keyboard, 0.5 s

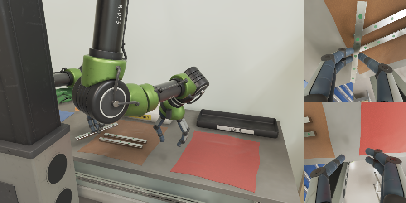R 66 464 798, 0 100 0, 94 -1 -34, 49, tips 0 -34 146, 12 33 147, -12 32 147. L -240 513 974, 1 100 2, 65 1 -76, 9, tips 0 14 144, 12 -11 146, -12 -11 146. Base. Camera 566, 0 37 93, 100 0 0

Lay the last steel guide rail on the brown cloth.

L> d22 r1 s24 e15 x9 thumb 0 1 1 index 0 1 -1
